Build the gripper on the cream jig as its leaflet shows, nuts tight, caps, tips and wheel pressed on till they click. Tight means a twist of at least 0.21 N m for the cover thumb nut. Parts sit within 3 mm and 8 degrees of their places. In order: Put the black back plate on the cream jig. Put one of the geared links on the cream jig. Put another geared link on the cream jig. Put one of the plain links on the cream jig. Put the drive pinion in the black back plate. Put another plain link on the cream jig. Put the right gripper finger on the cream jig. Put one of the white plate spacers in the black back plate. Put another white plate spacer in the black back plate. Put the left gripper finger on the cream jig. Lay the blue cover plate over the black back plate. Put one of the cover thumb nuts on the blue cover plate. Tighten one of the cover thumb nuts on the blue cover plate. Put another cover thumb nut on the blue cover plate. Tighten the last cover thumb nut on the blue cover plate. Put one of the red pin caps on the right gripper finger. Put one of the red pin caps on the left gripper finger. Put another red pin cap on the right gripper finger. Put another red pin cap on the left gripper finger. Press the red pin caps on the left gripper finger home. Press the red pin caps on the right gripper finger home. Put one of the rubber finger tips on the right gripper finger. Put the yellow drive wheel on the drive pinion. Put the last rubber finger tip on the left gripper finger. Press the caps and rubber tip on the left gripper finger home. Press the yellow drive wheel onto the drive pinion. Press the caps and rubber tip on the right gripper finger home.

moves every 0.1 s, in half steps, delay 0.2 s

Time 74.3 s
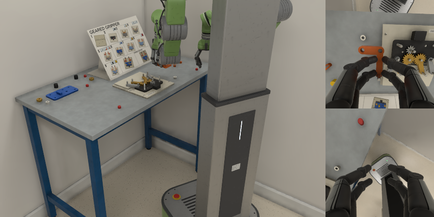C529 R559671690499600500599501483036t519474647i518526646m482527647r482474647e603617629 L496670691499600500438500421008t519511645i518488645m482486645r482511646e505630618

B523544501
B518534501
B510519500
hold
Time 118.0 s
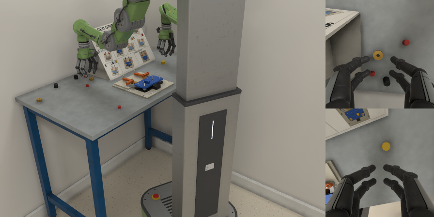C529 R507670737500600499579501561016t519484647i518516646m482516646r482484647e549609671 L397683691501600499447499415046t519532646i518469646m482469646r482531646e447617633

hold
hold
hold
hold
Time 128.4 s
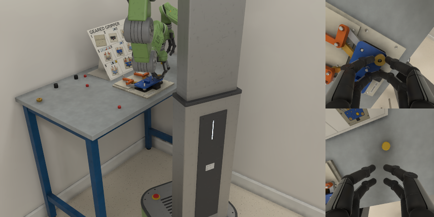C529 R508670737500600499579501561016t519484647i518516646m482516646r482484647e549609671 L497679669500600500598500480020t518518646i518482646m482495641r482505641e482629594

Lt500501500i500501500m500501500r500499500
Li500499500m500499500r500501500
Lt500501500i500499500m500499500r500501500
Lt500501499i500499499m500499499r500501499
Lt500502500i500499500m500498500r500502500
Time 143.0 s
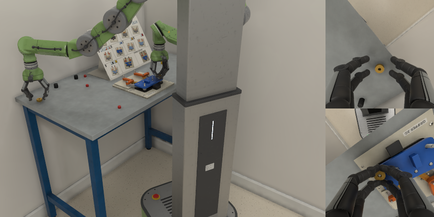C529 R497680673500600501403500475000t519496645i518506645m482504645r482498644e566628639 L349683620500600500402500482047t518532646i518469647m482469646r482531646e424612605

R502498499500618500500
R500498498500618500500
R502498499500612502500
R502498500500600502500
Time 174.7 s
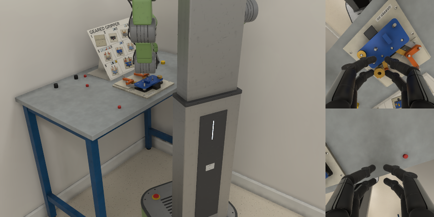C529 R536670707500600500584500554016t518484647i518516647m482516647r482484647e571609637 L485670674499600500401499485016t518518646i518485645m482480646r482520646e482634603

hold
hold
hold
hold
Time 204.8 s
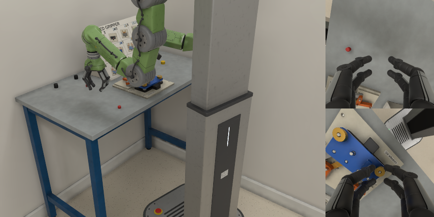C529 R478676649500600500524500403018t518483647i518517647m482517647r482483647e552617630 L423671619500600501403500526036t518526646i518474647m482473647r482527647e479634573

R502500499500380500500
R502498500500380502500e500480500 Le500502500
R502498500500382502500
R502500499501382502500
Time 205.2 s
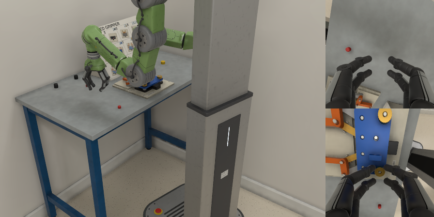C529 R478676649500600499589499455018t518483647i518517647m482517647r482483647e552615630 L423671619500600501403500526036t518526646i518474647m482473647r482527647e479634573

R502500499501380502500
R502500499500380500500
R502498500500380500500
R502498500500380500500
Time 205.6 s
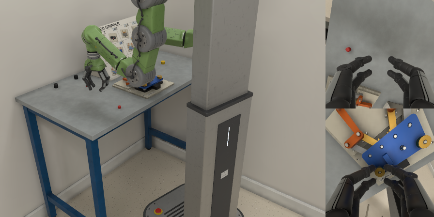C529 R478676649500600500593500537018t518483647i518517647m482517647r482483647e553611630 L423671619500600501403500526036t518526646i518474647m482473647r482527647e479634573

R502498499500380502500
R502498499500382502500
R502500499500388502500
R502500500500402500500
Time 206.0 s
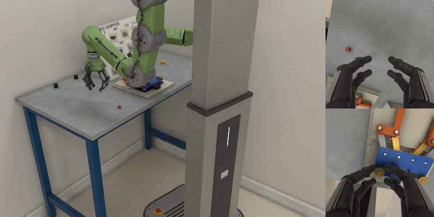C529 R478676649500600500533500595018t518483647i518517647m482517647r482483647e552609630 L423671619500600501403500526036t518526646i518474647m482473647r482527647e479634573

R502498500500438500500
R502498499500476500500
hold
hold
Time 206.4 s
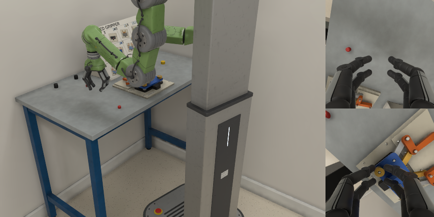C529 R478676649500600500476500597018t518483647i518517647m482517647r482483647e552607630 L423671619500600501403500526036t518526646i518474647m482473647r482527647e479634573

R502512500t500503500i500496500m500497500r500503500
R502524500t500506500i500494500m500495500r500506500
R502522500502500500500i500494500m500495500
R504514499t500506500i500494500m500496501r500506500
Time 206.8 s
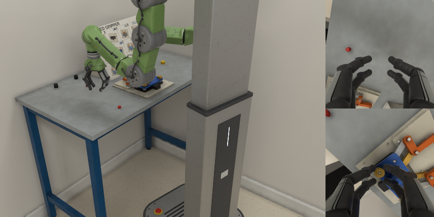C529 R478677649500600500476500597014t518485647i518515647m482515647r482484647e552607630 L423671619500600501403500526036t518526646i518474647m482473647r482527647e479634573

Rt500506500i500494500m500496501r500501500
R504504499500508500500t500506500i500494500m500502501
R504504499500540500500t500505497i500492496m500493497r500509496
R504504499498578501500t500514492i500479488m500479489r500524488
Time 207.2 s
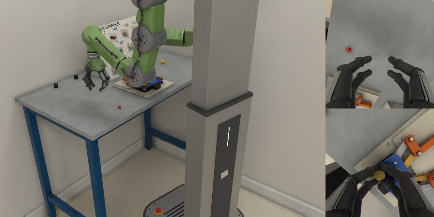C529 R478679649500600501476499597000t519492647i518508647m482509647r482488647e552608630 L423671619500600501403500526036t518526646i518474647m482473647r482527647e479634573

R504502499500604502500t500522485i500467477m500467479r500536478
R502500500500616500500t500524485i500467476m500466476r500535476
R500498498500620500500m500469478r500530479
R500498500500620500500
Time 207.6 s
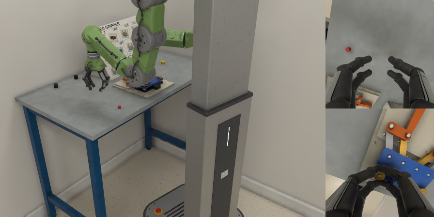C529 R478680649500600500532500595000t520496645i518503644m482503644r482498643e553610630 L423671619500600501403500526036t518526646i518474647m482473647r482527647e479634573

R500498500500618500500
R500498500500620500500t498523485
R500498500500620500500r500530479
R500498500502620500500
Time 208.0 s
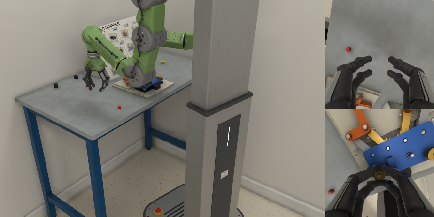C529 R478680649500600500592500539000t520496645i518503644m482504644r482498643e553613630 L423671619500600501403500526036t518526646i518474647m482473647r482527647e479634573

R500498500502618500500e500506500
R500498500500620500500
R502498500500620502500
R502498500500620500500
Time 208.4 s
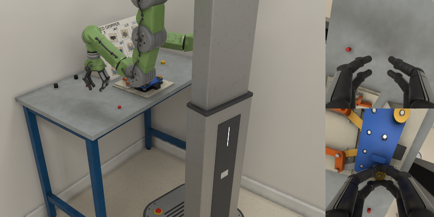C529 R478680649500600500590500456000t520497645i518503644m482504644r482498643e553616630 L423671619500600501403500526036t518526646i518474647m482473647r482527647e479634573

R502498500500618500500
R502498500500618500500
R502498500500618500500
R502498500500620500500i500467476
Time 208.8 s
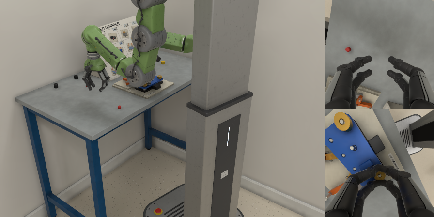C529 R478680649500600500526500404000t520497645i518503645m482504644r482498643e553618630 L423671619500600501403500526036t518526646i518474647m482473647r482527647e479634573

R502498500500620500500
R502498500500620500500
R502498500500618500500
R502498500500618500500
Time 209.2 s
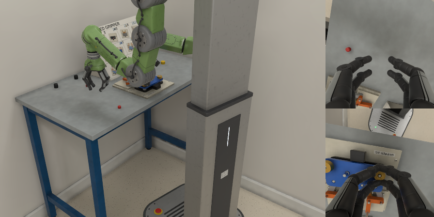C529 R478680649500600500445500417000t520497645i518504645m482504645r482498643e553621630 L423671619500600501403500526036t518526646i518474647m482473647r482527647e479634573

R502498500500620500500
R502498500500620502500e500506500
R502498500500618500500
R502496499500616500500
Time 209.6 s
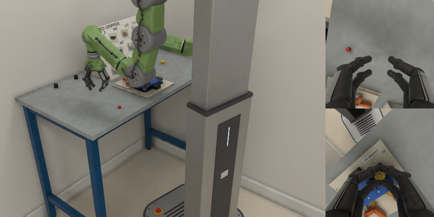C529 R478680649500600500401500487000t520497644i518503645m482504645r482498643e552624630 L423671619500600501403500526036t518526646i518474647m482473647r482527647e479634573

R502498499500612500500
R502498499500600500500
R502496499500562500500
R500498498502524500500
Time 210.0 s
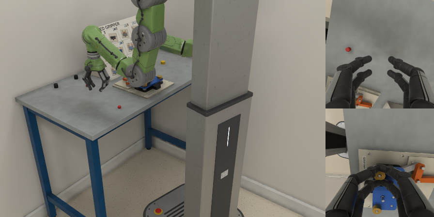C529 R478680649500600500422500563000t520497644i518503645m482504645r482498643e552626630 L423671619500600501403500526036t518526646i518474647m482473647r482527647e479634573

hold
hold
R502496500t499522486i500467476
Rt499514491i500476484m500477485r500520487
R500494500t499499498i500496496m500496496r500502498
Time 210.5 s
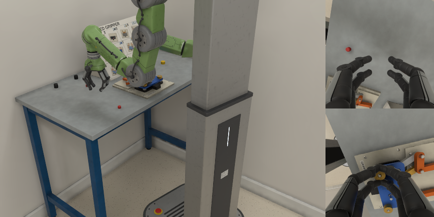C529 R478680649500600501435500576000t520497644i518504645m482504645r482498643e552626630 L423671619500600501403500526036t518526646i518474647m482473647r482527647e479634573

R502492499t499488502i500511501m500511501r500487503
R502486499t499487502i500514502m500513502r500485503
R502478499500494502500t499487503i500516503m500514503r500484503
R502480499498460500500i500509502r500489502
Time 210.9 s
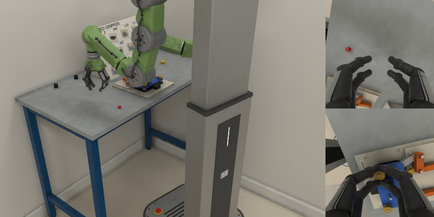C529 R478679649500600501435500576001t519490645i518508645m482508644r482493644e552626630 L423671619500600501403500526036t518526646i518474647m482473647r482527647e479634573

R502484499500424500500t499499501i500502501m500502501r500498501
R502492499500398500500i500498500r500502500
R502498499500388500500t500502500
R502500500500384498500m500499500e500480500 Le500502500
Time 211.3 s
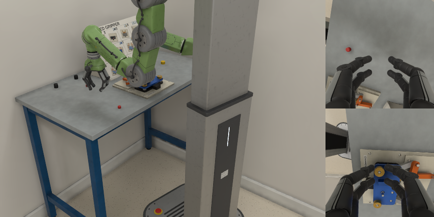C529 R478676649499600500413499548021t518482647i518519647m482518647r482481647e552625630 L423671619500600501403500526036t518526646i518474647m482473647r482527647e479634573

R502498500500384500500
R504498499500382500500
R502498499500382500500
R502500499500382500500
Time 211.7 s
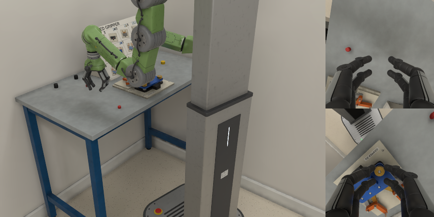C529 R478676649500600500405500468017t518483647i518517647m482517647r482483647e552622630 L423671619500600501403500526036t518526646i518474647m482473647r482527647e479634573

R502500500500384500500
R502500500500384500500
R500498498500384500500
R502498499502384500500
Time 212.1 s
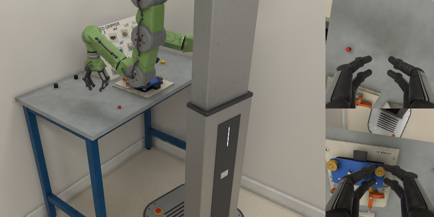C529 R478676649500600500460500408017t519483647i518517647m482517647r482483647e552619630 L423671619500600501403500526036t518526646i518474647m482473647r482527647e479634573

R502498499502382500500
R502498500500382500500e502482500
R502500499500384500500
R502500499500384500500
